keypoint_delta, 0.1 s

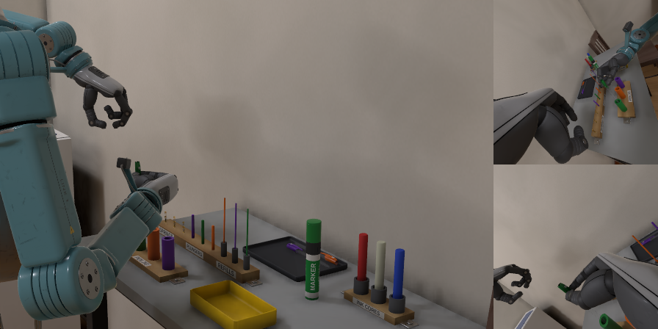R -204 436 1544, -55 -1 83, 83 5 55, 0, tips 15 39 124, 16 55 126, 7 44 65. L -282 375 1683, 10 99 -3, -96 10 24, 5, tips 18 -32 106, 18 -61 108, 6 -44 75. Base. Camera 1384, 0 26 97, 100 -1 0

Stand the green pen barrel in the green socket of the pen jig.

R500517500496500498503501503t500507498i501494498m500500500 L500500500496500501505499499t500500500i500500500m500499500 B500500500
